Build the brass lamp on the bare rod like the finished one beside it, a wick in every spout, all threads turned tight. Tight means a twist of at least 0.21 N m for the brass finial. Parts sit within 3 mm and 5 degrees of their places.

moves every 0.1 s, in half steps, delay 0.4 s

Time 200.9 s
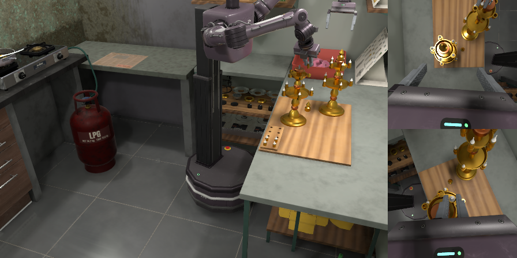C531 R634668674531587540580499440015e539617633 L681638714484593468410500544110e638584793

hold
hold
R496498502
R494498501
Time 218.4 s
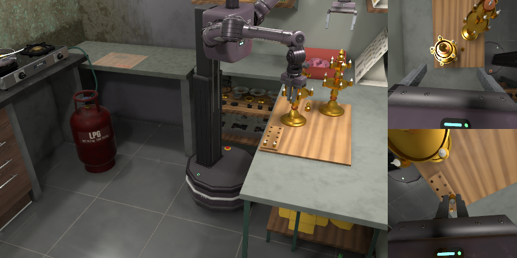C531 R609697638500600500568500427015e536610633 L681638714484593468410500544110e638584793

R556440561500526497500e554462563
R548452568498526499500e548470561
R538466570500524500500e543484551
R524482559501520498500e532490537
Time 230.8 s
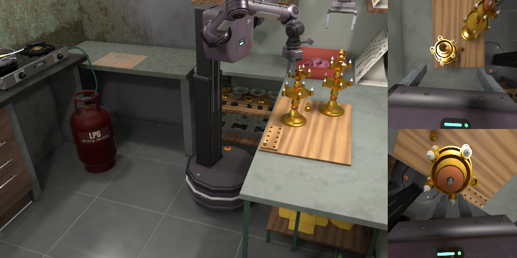C531 R612678668500600500531500405024e541589648 L681638714484593468410500544110e638584793

R497476500
R497456500501500498503
R494444498
R491448492500498500504
R482474480501492498500
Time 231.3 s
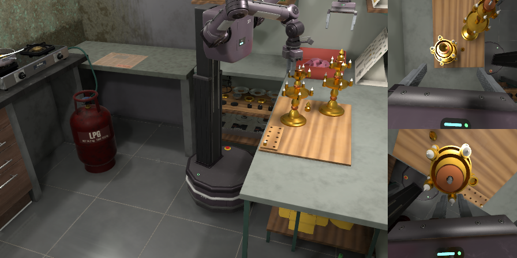C531 R612677668500600500531500405024e541589648 L681638714484593468410500544110e638584793

R475504464503488497506
R464536447504484495500
R457560436502482494500e455530463
R455576435502482494500e458536463
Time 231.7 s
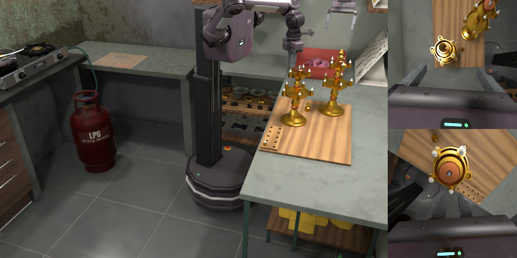C531 R611666667501600500532500405028e537585650 L681638714484593468410500544110e638584793

R456580437504482495500e460552457
R457582439504482495500e463566454
R459582440502484494500e463574457
R459582440501484496500e464576462
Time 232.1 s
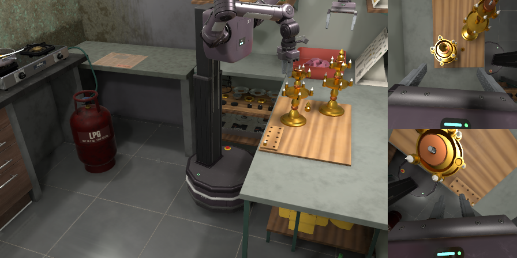C531 R603676655504600503543501410030e528589644 L681638714484593468410500544110e638584793

R459582440501486496500e464580468
R459582440501486496500e465576476
R457582442503486497500e467568483
R460580441504484495500e471562489
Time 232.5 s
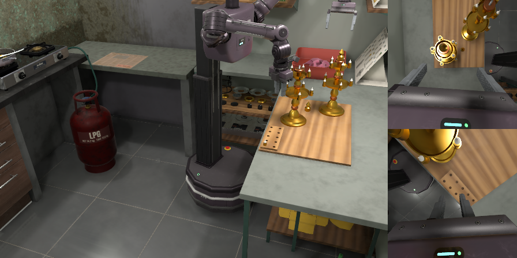C531 R594694641507600506555501416030e518602634 L681638714484593468410500544110e638584793

R460580441502484494500e479554493
R459578440501486496500e485548496
R462572443501486496500e493536496
R467558455501488496500
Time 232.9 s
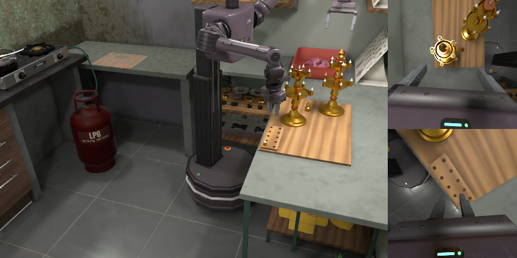C531 R585713627509599510564502423030e509619629 L680638714484593468410500544110e638584793

R477538468500492497500
R489518485
hold
R499498504
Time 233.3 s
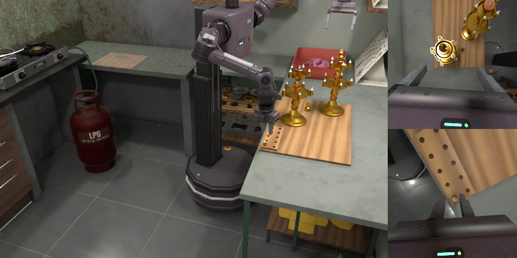C531 R577730614511599513572501431030e504630628 L680638713484593468410500544110e638584793

hold
hold
hold
R500496503
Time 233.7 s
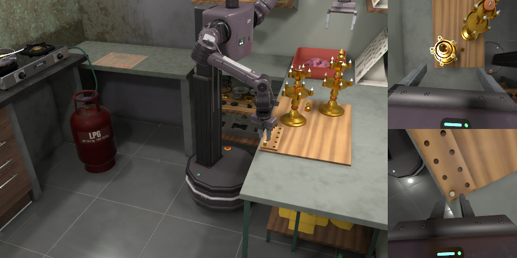C531 R575734611512598513574500432030e504631628 L680638713484593468410500544110e638584793

R502496504
hold
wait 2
R501516506
R501532506
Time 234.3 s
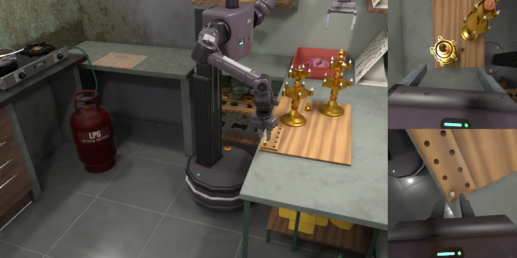C531 R575734611512598513574500432030e504631628 L680638713484593468410500544110e638583793

R502536504
R502530504500500500470
R502520504
R500510503
